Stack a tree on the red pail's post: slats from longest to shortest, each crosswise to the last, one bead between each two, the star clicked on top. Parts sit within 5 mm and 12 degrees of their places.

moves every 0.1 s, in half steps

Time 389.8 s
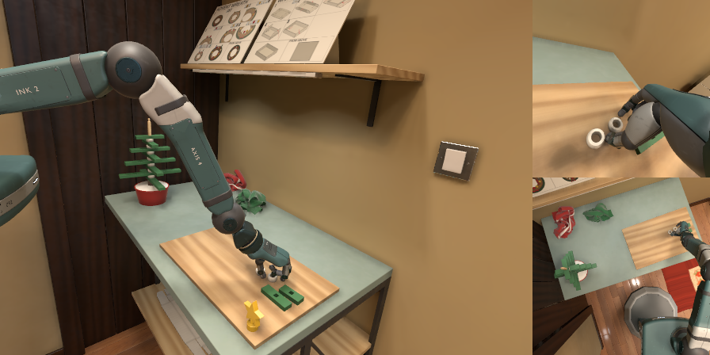C518 R511625417504596529599500484023t515521625i515573625m506544574e435501394

Rt500506500i500496500
hold
Ri500496500
Rt500505500i500496500
Rt500504500i500496500
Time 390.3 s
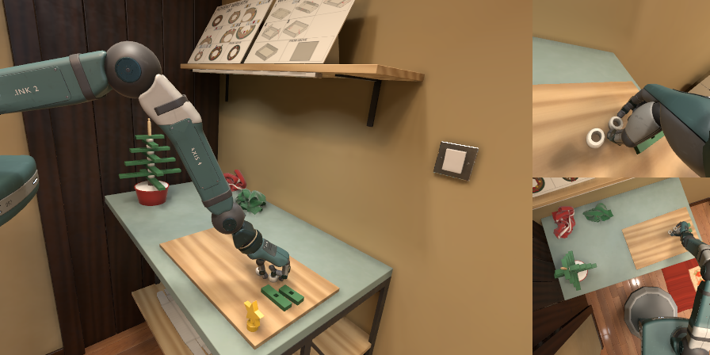C518 R511625417505596529599500484015t515527625i516569625m506544574e435501394

Rt500504500i500496500
Rt500501500i500499500
Rt500505499i500495499m500500499
Rt501509497i501491497m500500497
Rt501512496i501489497
R499494502m500500497
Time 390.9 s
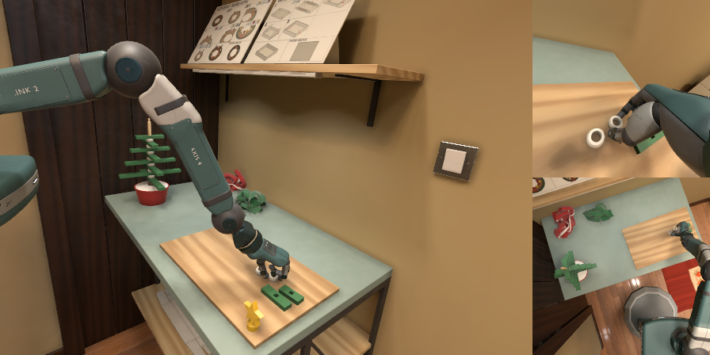C518 R511625417505596529599500484011t515529624i515566625m507544572e435501394

R496470505t501512497i502489498m500500497
R486444514500496500500m500500497
R465434536500492500500m500500497
R444440558500486500500
R430446572500484500500t501510497m500500497
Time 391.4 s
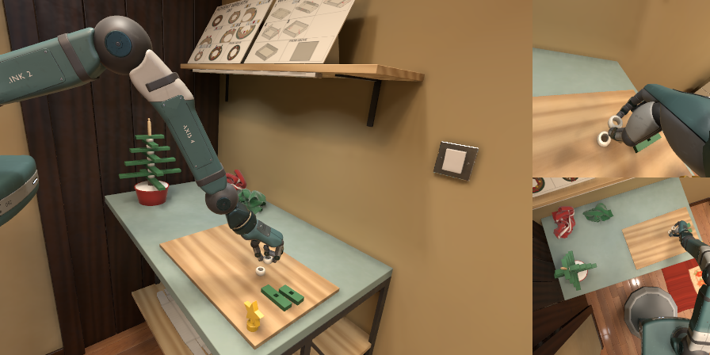C518 R505613424503596529599500489010t515530624i516567626m507544568e429489396

R427448575500482500500
R426448577500482500500
R426448579499482502500t501511497m500500497
R427448582499482502500
R428448580499480502500
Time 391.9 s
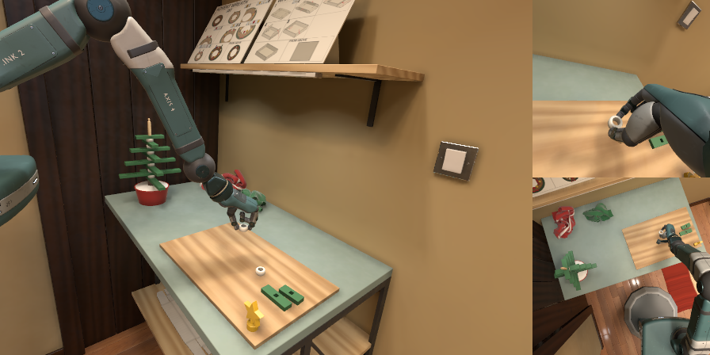C518 R486600442499596529600500505010t515530624i516567626m507544564e417475404

R428448580500480500500m500501499
R426448579502480501500
R425448581501480503500
R425448581499478502500
R426446579500478500500
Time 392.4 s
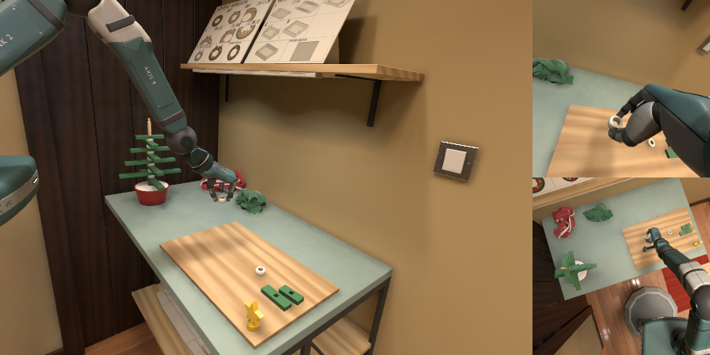C518 R468587462494596528597500523011t515530624i516567626m507545563e403465409

R426446579500478500500
R426448579502480501500
R423448580501480503500
R424448578499478502500
R426446579500478500500
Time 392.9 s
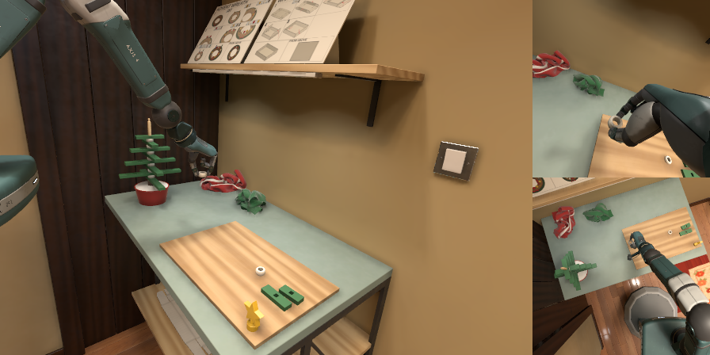C518 R449573481488596527591500541011t515530624i516567626m507545563e390458411

R426448579500478500500
R423448580500480500500
R424448578500480500500
R424446578502480501500
R424446578500480500500
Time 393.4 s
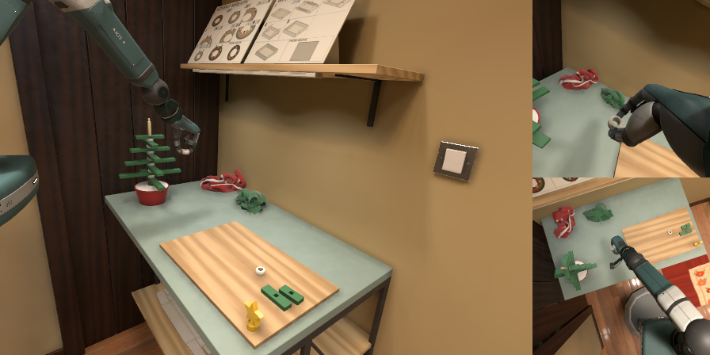C518 R431560500484596524582500557011t515530624i516567626m507545563e380454412

R424448578499480502500t502511498i500488497
R422448578500480500500
R422448578502482501500
R425446577502482501500
R425446577500482500500
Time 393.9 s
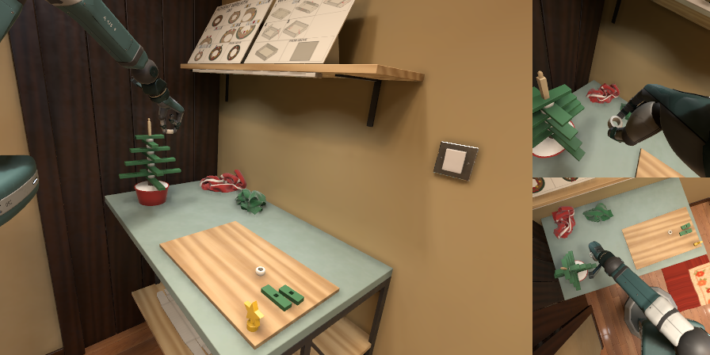C518 R412546519480596521571500570011t516530625i515566625m507545563e373454416

R425448577500482500500
R422452578500484500500
R419464579502484501500
R419478579502484501500
R429496570500486500500
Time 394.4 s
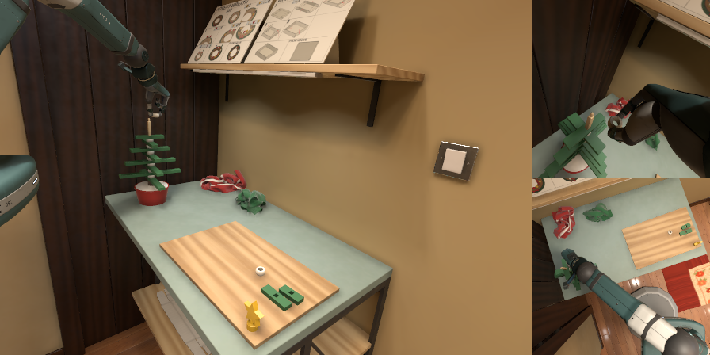C518 R393536539477596517560500580011t516530625i515566625m507545563e369458424

R446508554500490500500
R469510531502494501500
hold
hold
R499498497
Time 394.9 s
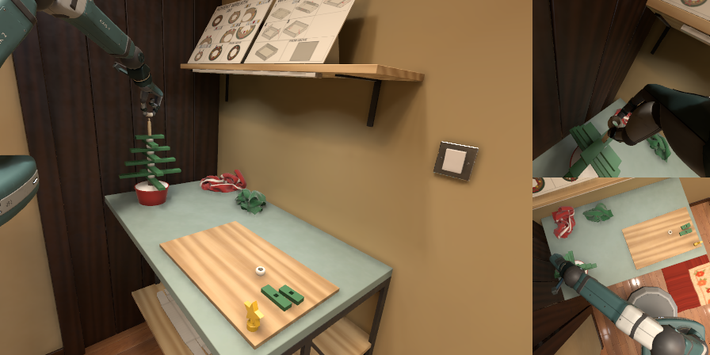C518 R386537546476596516556500583011t516530625i515566625m507545563e367462429

hold
Rt500511497
R500500500
hold
hold
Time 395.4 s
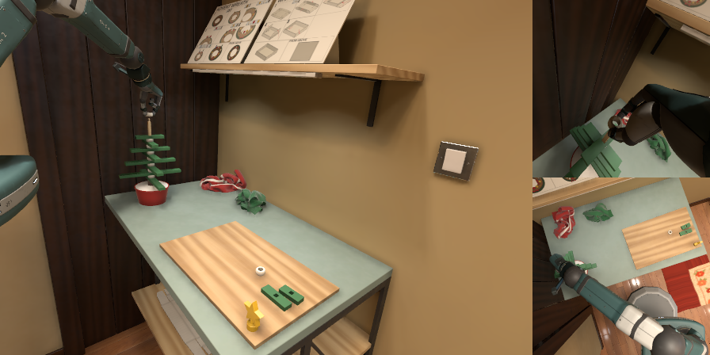C518 R386537546476596516556500583011t515530625i515566625m507545563e367462429

R501516496501498498500
R503532493503498497500
R502542494
R501544498
R500554500
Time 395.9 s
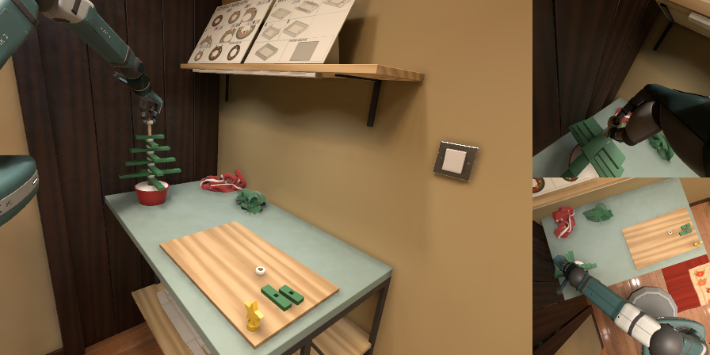C518 R386546545477596518555498584011t515530625i515566625m507545563e368463431

R500562500
R500556500
R501542498
R501522498
hold
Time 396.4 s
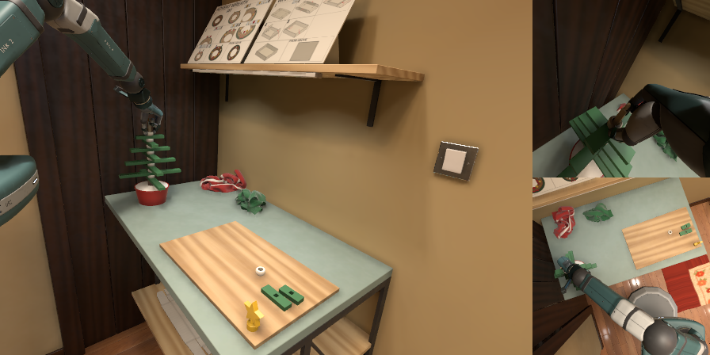C518 R386556545477596518555498584011t515530625i515566625m507545563e369466434

R500504500
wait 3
Rt500507498i501493498
Rt500501500i500499500
Rt500498500i500502500
Rt500496500i500504500
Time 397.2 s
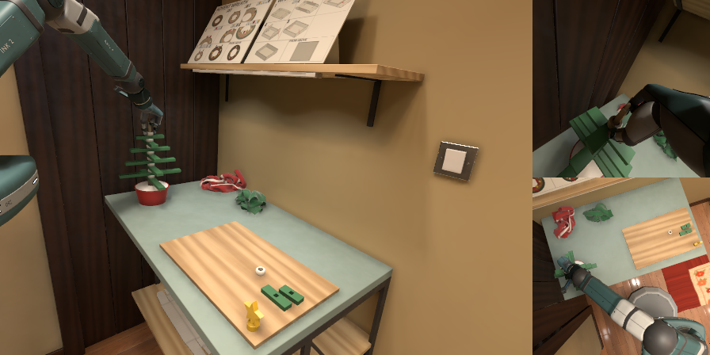C518 R386557545477596518555498584013t515528625i515568626m507545563e369466434

Rt500492500i500506500m500500502
Rt500492500i500506500m500499506
Rt500492500i500506500
Rt500494500m500500506
Rm500500506
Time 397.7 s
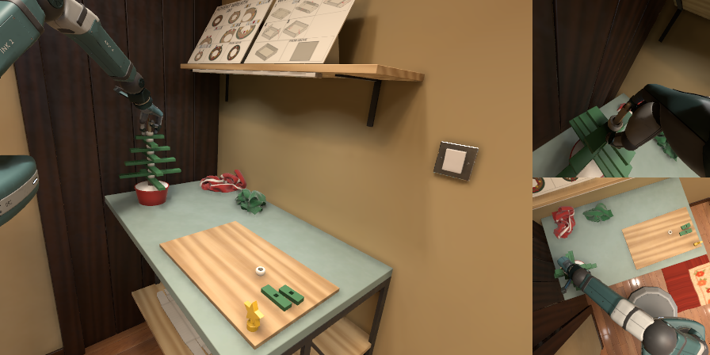C518 R386557545477596518555498584024t515520624i515574625m507544569e369466434

Rt500498500i501500500m500500506
Rt500505500i500496500m500500503
Rt501510499i501491499m500500499
Rt501515498i501488498m500500497
Ri501489498m500500497
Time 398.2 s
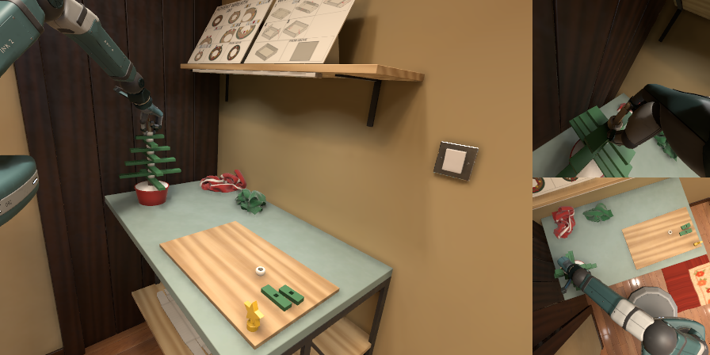C518 R386557545477596518555498584015t516526624i516567625m507544572e369466434

R508494495t501510498m500500497
R525480484497506501500i501493498m500500497
R547468466497508501500t500507499i501493499m500500497
R562470442497508497500t499501500i500499500m500500497
R567488423494504493500t499492502i499506502m500500503
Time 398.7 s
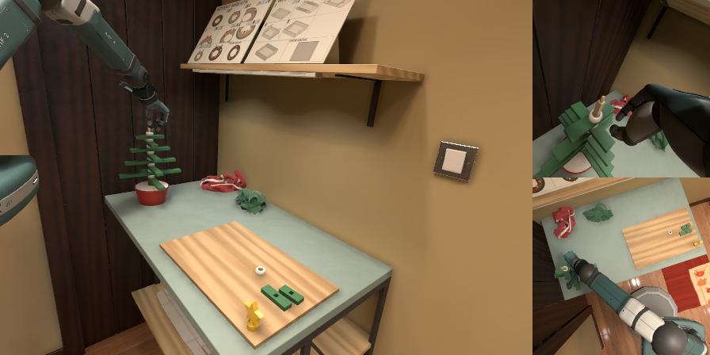C518 R396552537479596517559499581003t516534623i516561624m507544567e370462429

R569514406489500489500t499492502
R571532396488496487500i499504501
R571538390488496485500m499500502
R572538388488496485500m499500502
R572538388488496485500m500500502
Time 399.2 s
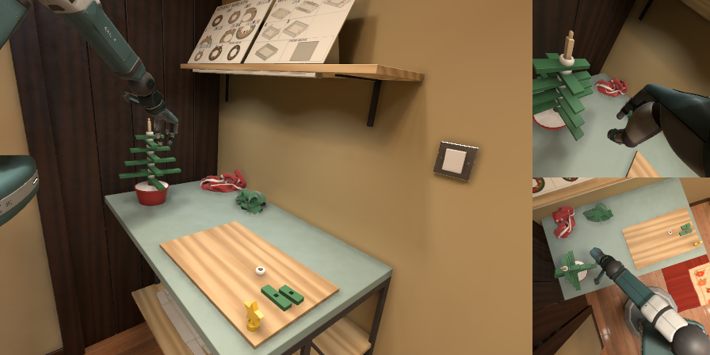C518 R413560510490599507557500582013t515527624i515567625m506543572e374456418

R571540390489496483500m500500502
R573540389489496483500m500500502
R574540387487498484500
R573538389487500484500
R572540388488500485500
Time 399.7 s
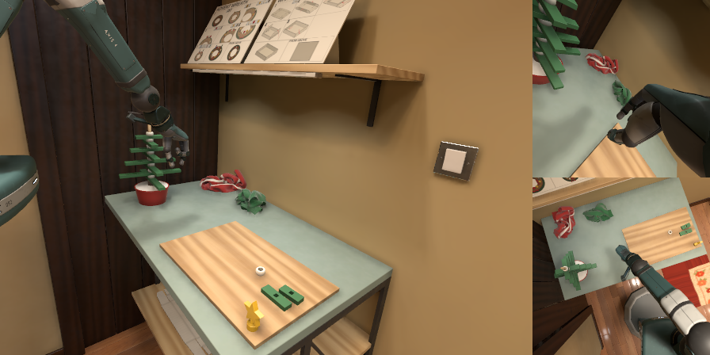C518 R431570482504600498555500583013t515527624i515567625m506543574e379453410

R572540388489502483500
R574540387489502483500
R575540385488504485500
R575540385488506485500
R575540385489506483500
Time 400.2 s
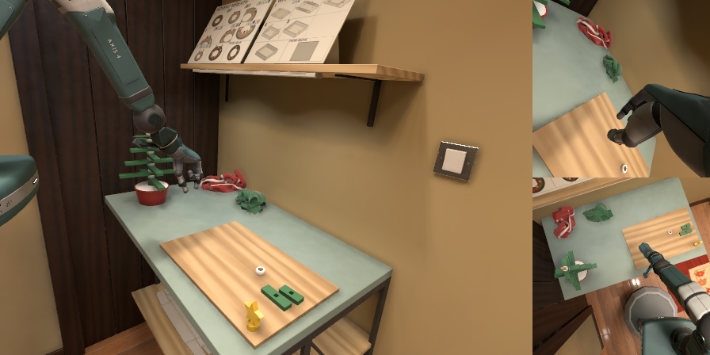C518 R449580453517598488558500581013t515527624i515567625m506543574e388454404

R573540384487506482500
R573540384487508484500
R575540385487510484500
R575540385487510484500
R573540384487510484500
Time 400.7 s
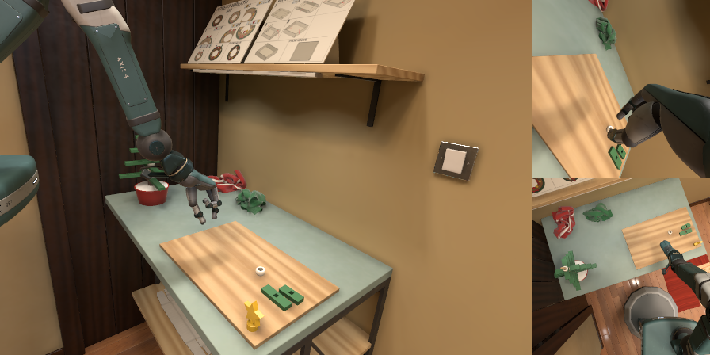C518 R467590425528593476564500577013t515527624i515567625m506543574e401459399

R573542384487512484500
R573542384487512484500
R573542384487512484500
R573540384487512484500
R572540386486512486500
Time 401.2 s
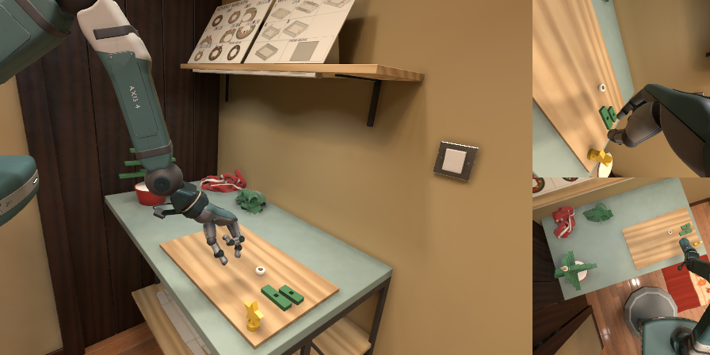C518 R485601397537586463571500570013t515527624i515567625m506543574e417470389

R567538395488510487500
R555530416489508489500
R538520439492506493500
R520510469
R506504489
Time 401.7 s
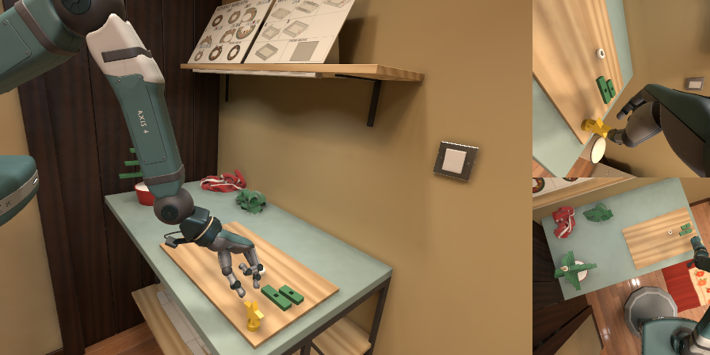C518 R495606381539581456575500567013t515527624i515567625m506543574e425478381

R501500496499500497500
R501500498
hold
hold
hold
R511516489500502500500
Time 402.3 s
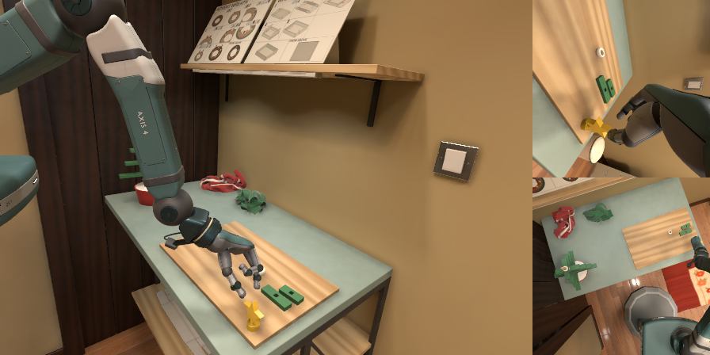C518 R495606380540580455575500567013t515527624i515567625m506543574e425479381

R520532480498504499500
R518542481
R508540490
R501540498
R498538499
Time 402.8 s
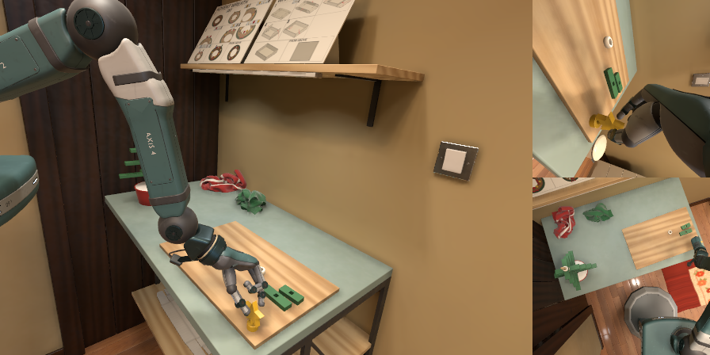C518 R498616377539580454576500565013t515527624i515567625m506543574e431487379

R500524500
hold
hold
hold
Rt500505500i500497500
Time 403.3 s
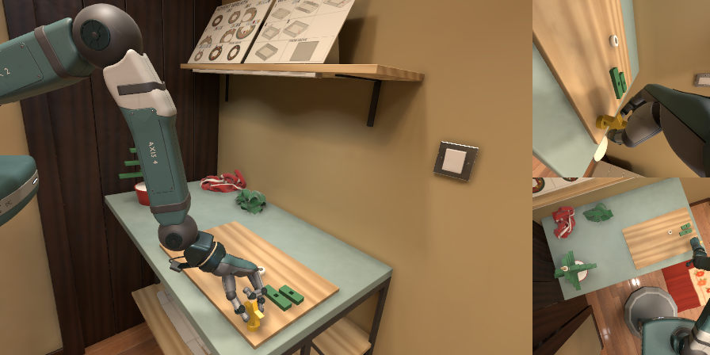C518 R498619377540579454576500565013t515527624i515567625m506543574e432490379

hold
Rt500505500i500496500
Rt500505500i500496500
Rt500504500i500496500
Rt500504500i500496500
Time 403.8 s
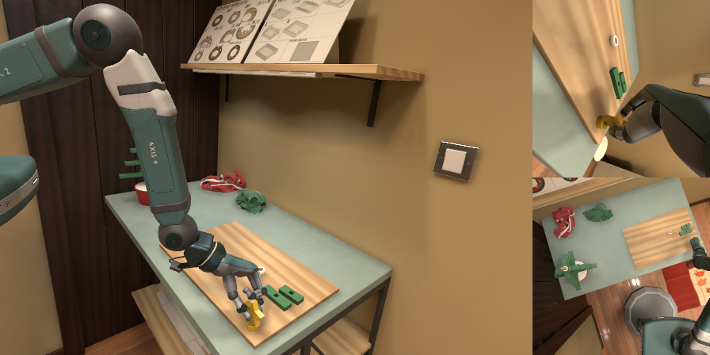C518 R498619377540579454576500565004t515534624i516562625m506543574e432490379

Rt500505500i500496500
Rt500505500i500496500
Rt500503499i500498499
Rt501506497i501493497m500500498
Rt501511496i502489496m500500497
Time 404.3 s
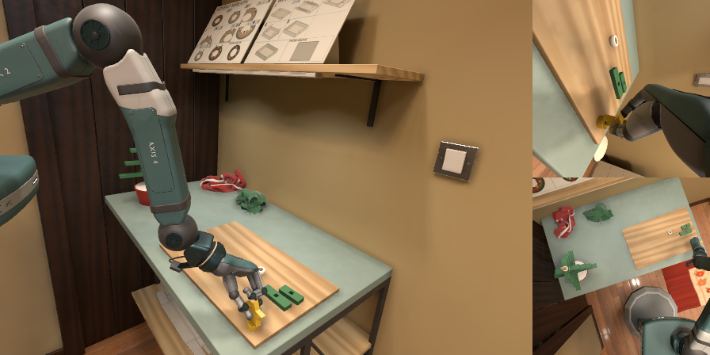C518 R498619377540579454576500565000t515536625i516559625m506543574e432490379

Rt501511496
R499496502m500500497
R493478506m500500497
R485460518500496500500m500500497
R466466541500490500500m500500497
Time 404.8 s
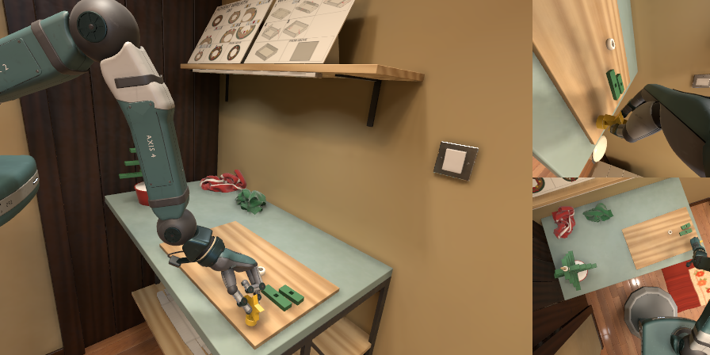C518 R496615379540580455575500566000t515537624i516559625m506544569e430486380

R448486564500486500500
R437498577500482500500m500500497
R437500579500482500500
R435500578500480500500m500500497
R437502577500480500500
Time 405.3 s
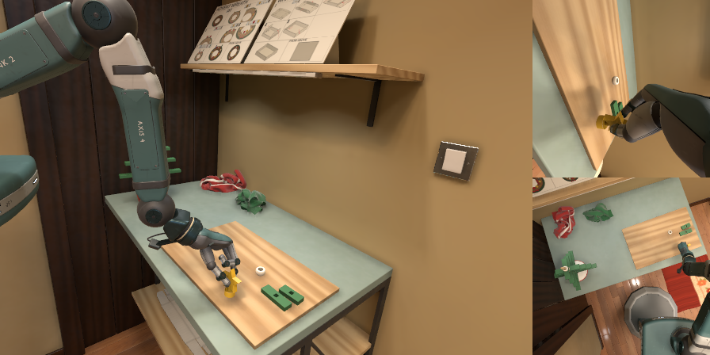C518 R482613397547579461564500577000t515537624i516559625m506544566e426482390

R448510564500484500500m500501497
R464520546502488501500
R480530525
R491532512
R499520504
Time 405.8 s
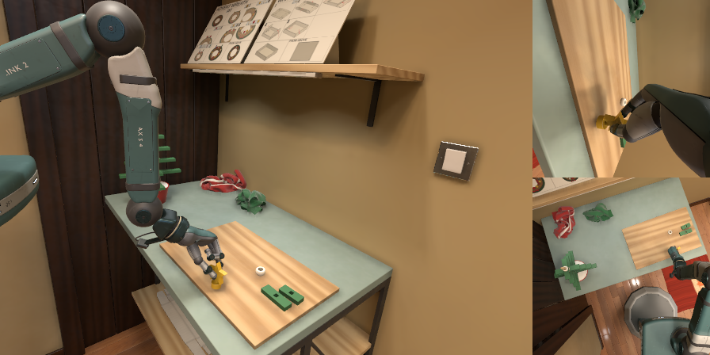C518 R474618407550580465557500582000t515537624i516559625m506545563e427486398

hold
hold
Rt501508498i501492498
Rt500503499i500497499
Rt500499500i500501500
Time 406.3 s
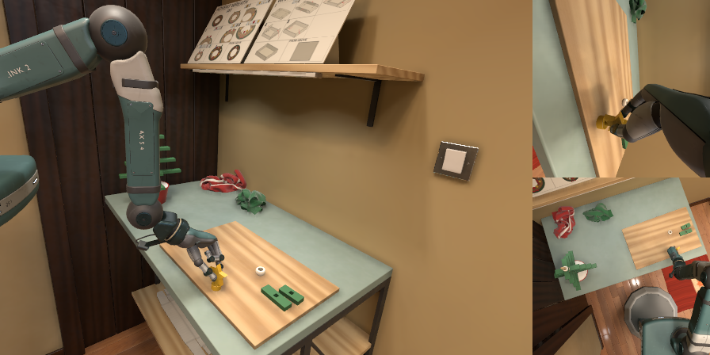C518 R474619407550580466557500582001t515536624i516559625m506545563e427486398

Rt500497500i500503500
Rt500495500i500505500
Rt500493500i499506500m500499505
Ri499503500m500499504
Rm500499508
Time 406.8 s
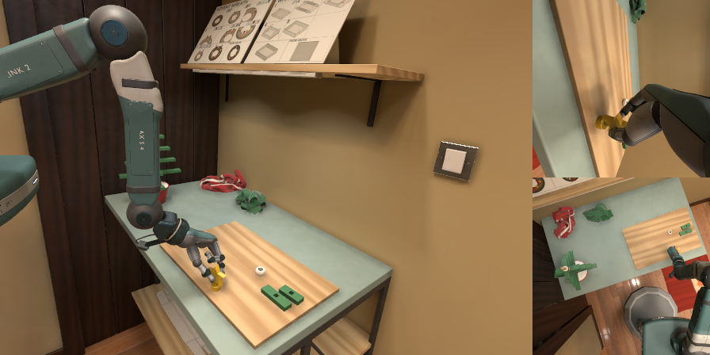C518 R474619407550580466557500582010t515529624i515566625m506544566e427486398

hold
hold
R500472500t500488500i500511500m500500502
R500444500t501477500i500523500m500500502
R507430498506508507500t500466500i499533500m500500502
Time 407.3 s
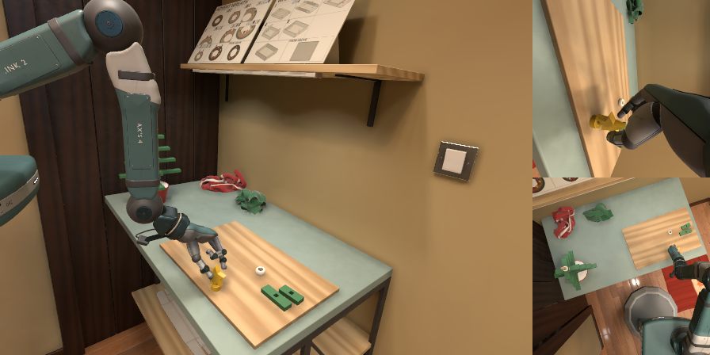C518 R474613407550580466557500582025t515519625i515575626m507543572e424481397

R517436496511516517500t501475500i500528499m500500502
R528450493517526523500t500483499
R533464491523534525500t500492499
R531474490527540525500
R531478492528540523500
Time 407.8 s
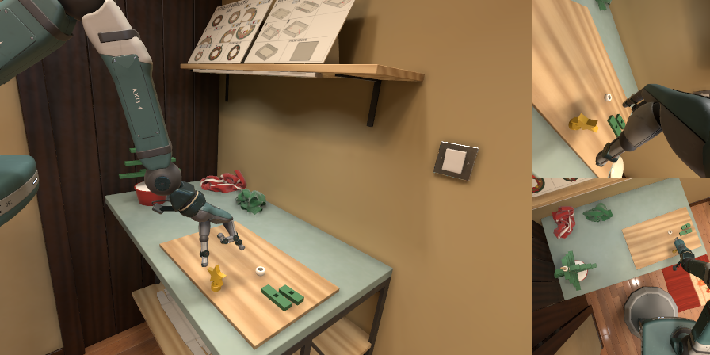C518 R479602406526592471575499566068t515490624i515603625m507543574e416470392

R529482491527542521500
R529484491527542519500
R527488491529544515500
R525492490528544510500
R523496489529544509500
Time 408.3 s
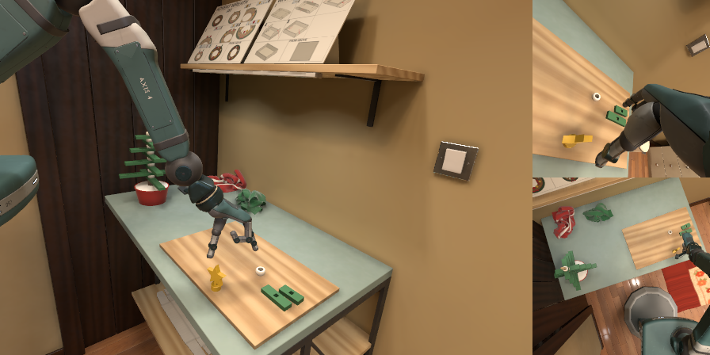C518 R485599405504599490594500533068t515490624i515603625m507543574e416469389

R525496490530544507500
R524500488530544505500
R522502487531544503500
R519508488530544500500
R521510489531544497500
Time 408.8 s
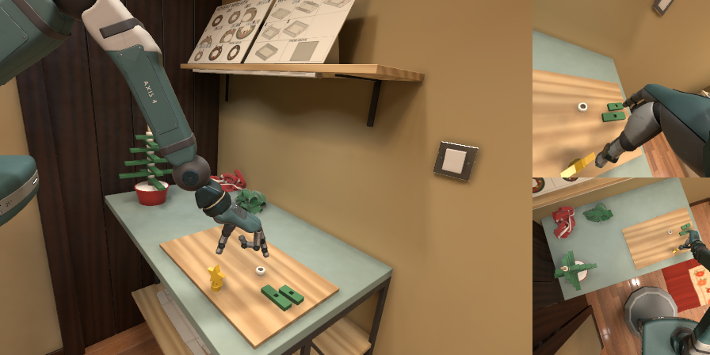C518 R491599403501599516600500494068t515490624i515603625m507543574e418471386

R521514489532542495500
R521516489533542491500
R521522489534540489500
R522528487535538485500
R524536488536536484500
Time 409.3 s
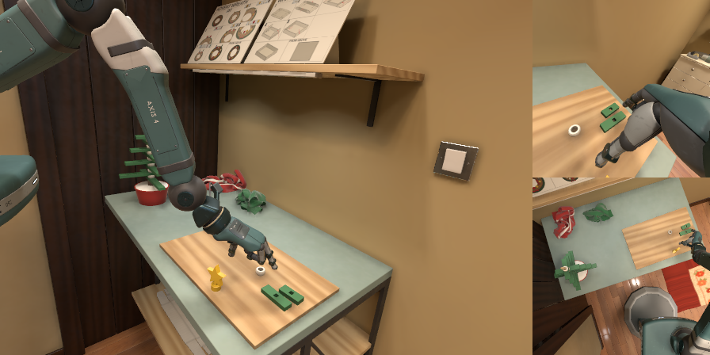C518 R497604401519589541591500459068t515490624i515603625m507543574e424478385

R526542488537534480500
R526546488537532475500
R526548488536528473500
R523544489531522475500
R518536492525516479500
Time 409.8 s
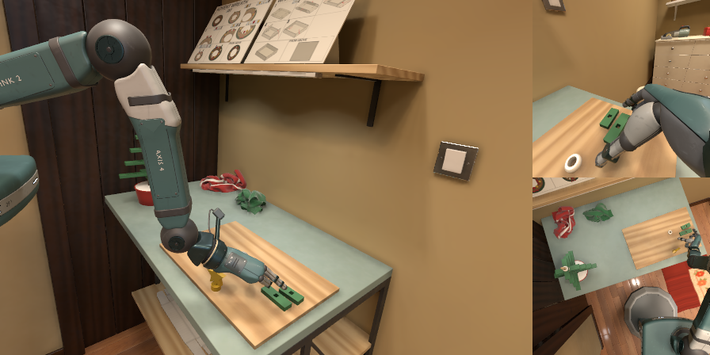C518 R505614400547567558577500436068t515490624i515603625m507543574e434496384

R509520493515510488500
hold
R501500498501500498500
hold
R500500500
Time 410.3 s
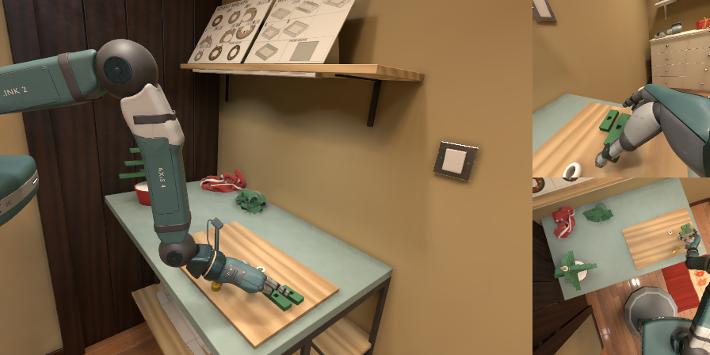C518 R506616399553560560575500433068t515490624i515603625m507543574e436501384

hold
hold
R518510498
R534522495500502500500
R532532495
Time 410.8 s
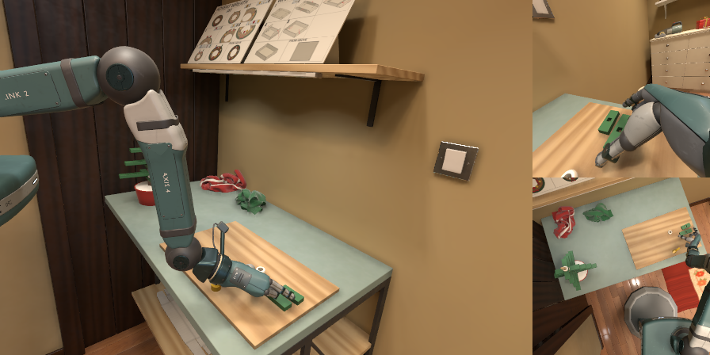C518 R510619399554560559574500433068t515490624i515603625m507543574e437504383

R518534496
R507534498
R503532499
R501520498
hold
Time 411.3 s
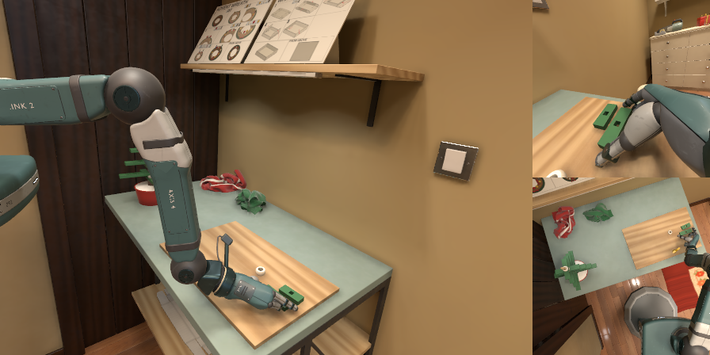C518 R512626398554560559574500433068t515490624i515603625m507543574e439512383

hold
R500500500
Rt500507501i500494501
hold
Rt500507500i500494500
Rt500504500i500496500
Rt500501500i500499500
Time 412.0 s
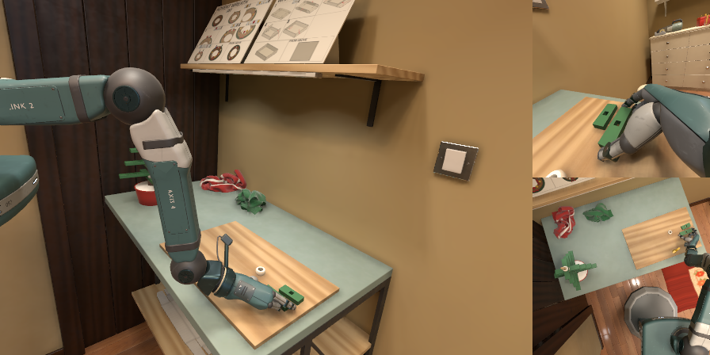C518 R512626398554560559574500433058t515497624i515596625m507543574e439512383

Rt500502501i500498501m500500498
R499494502t500505501i500496501m500500497
R493468508500498500500
R484442520500496500500m500500498
R468432546500490500500t500503500i500496500m500500498
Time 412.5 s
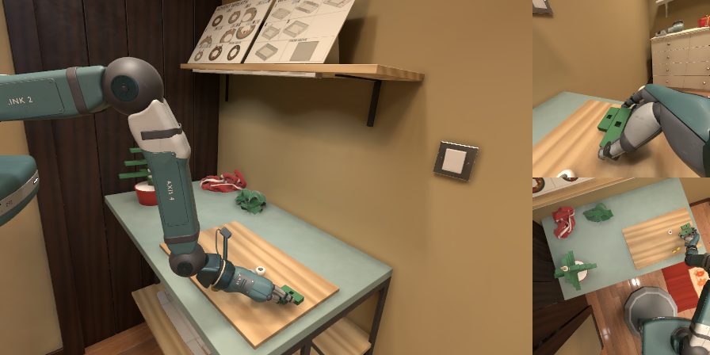C518 R510620400553560560575500434056t515498625i515596626m507543571e438506384

R451438569500486500500
R440452587500482500500
R436468591500480500500
R435494595500480500500
R435516595500478500500
